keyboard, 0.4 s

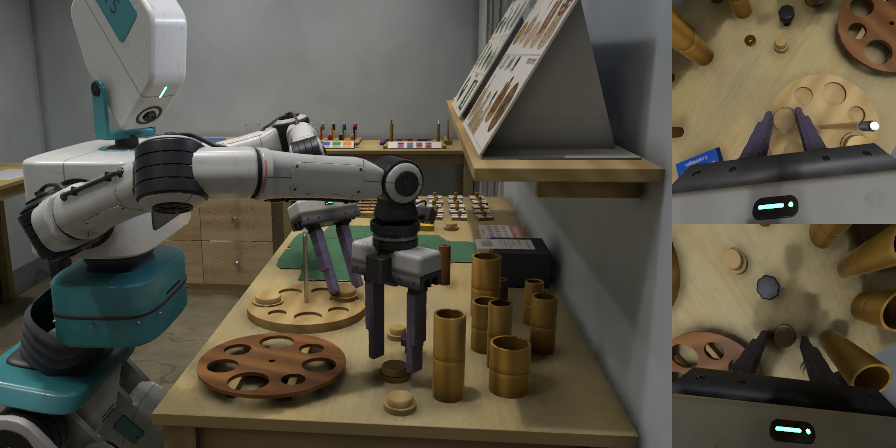R 79 425 966, 0 100 0, 69 0 -72, 62. L 10 411 1264, 26 88 -39, -83 0 -56, 41. Base. Camera 458, 0 23 97, 100 2 0

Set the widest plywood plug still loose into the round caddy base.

R> f8 x35 L> f5 k4 l3 x11
